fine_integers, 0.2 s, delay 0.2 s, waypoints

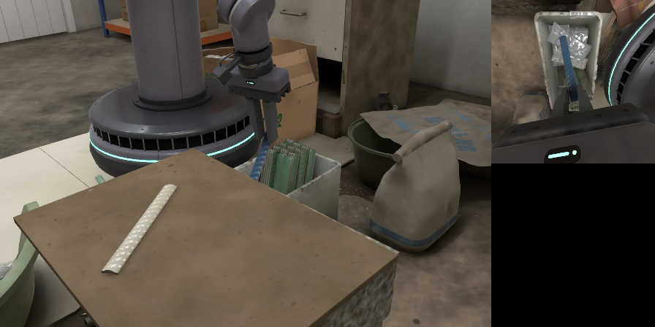R 326 1 269, -5 20 -98, -97 -24 0, 19. Camera 935 -594 653, -66 58 -47, 67 74 -4
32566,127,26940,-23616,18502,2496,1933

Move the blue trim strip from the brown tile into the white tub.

32681,137,26780,-23618,18491,2450,3633
